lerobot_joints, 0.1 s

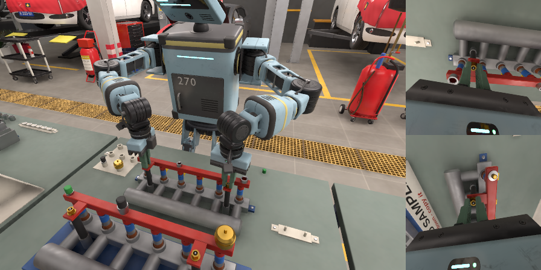R joints 99 10 -97 68 92 -83 -37, 530 -37 996, 0 0 -100, -99 -10 0, 12. L joints 93 41 -87 82 -95 87 34, 532 263 995, 0 0 -100, -13 -99 0, 12. Torso joints 508. Base. Camera 1019 341 1486, -80 -27 -54, -32 95 0
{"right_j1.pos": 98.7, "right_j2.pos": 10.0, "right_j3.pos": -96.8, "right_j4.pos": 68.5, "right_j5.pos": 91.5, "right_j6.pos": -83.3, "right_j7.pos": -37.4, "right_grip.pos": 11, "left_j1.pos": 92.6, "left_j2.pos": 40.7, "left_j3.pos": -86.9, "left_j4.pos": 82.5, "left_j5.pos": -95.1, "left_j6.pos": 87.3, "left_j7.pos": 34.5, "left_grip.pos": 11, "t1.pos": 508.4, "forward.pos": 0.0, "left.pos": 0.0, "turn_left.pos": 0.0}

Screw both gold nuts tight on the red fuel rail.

{"right_j1.pos": 98.4, "right_j2.pos": 9.9, "right_j3.pos": -96.6, "right_j4.pos": 68.7, "right_j5.pos": 90.9, "right_j6.pos": -83.2, "right_j7.pos": -9.6, "right_grip.pos": 0, "left_j1.pos": 92.8, "left_j2.pos": 40.6, "left_j3.pos": -87.2, "left_j4.pos": 82.2, "left_j5.pos": -94.8, "left_j6.pos": 87.2, "left_j7.pos": 4.3, "left_grip.pos": 0, "t1.pos": 508.6, "forward.pos": 0.1, "left.pos": 0.2, "turn_left.pos": 0.0}
